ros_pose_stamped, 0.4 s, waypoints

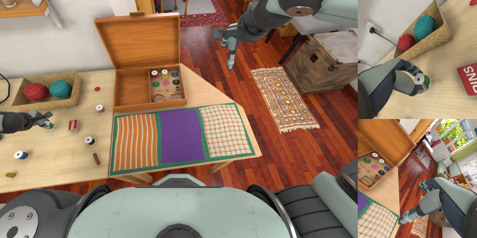R 489 -144 1067, 0 0 -100, 100 0 0, 81, tips 13 -10 103, 18 89 104, 3 90 105, -11 90 102. L 392 577 793, 0 0 -100, -74 -67 0, 24, tips 13 -20 105, 20 -56 105, 5 -57 105, -8 -34 49. Base. Head 0 62. Camera 117 2 1363, 47 0 -88, 0 -100 0
right_pose: {position: {x: 0.4894, y: -0.1439, z: 1.0670}, orientation: {x: -0.707, y: -0.707, z: 0.001, w: 0.000}}
right_gripper: {position: 0.0806}
right_thumb: {thumb_x: 0.0125, thumb_y: -0.0103, thumb_z: 0.1033}
right_index: {index_x: 0.0178, index_y: 0.0890, index_z: 0.1043}
right_middle: {middle_x: 0.0033, middle_y: 0.0896, middle_z: 0.1053}
right_ring: {ring_x: -0.0106, ring_y: 0.0899, ring_z: 0.1022}
left_pose: {position: {x: 0.3923, y: 0.5774, z: 0.7931}, orientation: {x: 0.915, y: -0.403, z: -0.001, w: 0.001}}
left_gripper: {position: 0.0239}
left_thumb: {thumb_x: 0.0127, thumb_y: -0.0197, thumb_z: 0.1046}
left_index: {index_x: 0.0197, index_y: -0.0557, index_z: 0.1050}
left_middle: {middle_x: 0.0049, middle_y: -0.0567, middle_z: 0.1054}
left_ring: {ring_x: -0.0083, ring_y: -0.0340, ring_z: 0.0488}
base: {forward: 0.0000, left: 0.0000, turn_left: 0.000}
head: {pan: -0.001, tilt: 1.084}

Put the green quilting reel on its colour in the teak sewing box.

right_pose: {position: {x: 0.4891, y: -0.1443, z: 1.0671}, orientation: {x: -0.707, y: -0.707, z: 0.000, w: 0.000}}
left_pose: {position: {x: 0.4172, y: 0.5396, z: 0.8451}, orientation: {x: 0.895, y: -0.445, z: 0.000, w: 0.001}}
left_gripper: {position: 0.0092}
left_thumb: {thumb_x: 0.0137, thumb_y: -0.0320, thumb_z: 0.1020}
left_index: {index_x: 0.0189, index_y: -0.0504, index_z: 0.1036}
left_middle: {middle_x: 0.0055, middle_y: -0.0503, middle_z: 0.1034}
left_ring: {ring_x: -0.0083, ring_y: -0.0354, ring_z: 0.0467}
base: {forward: 0.0001, left: -0.0001, turn_left: -0.001}
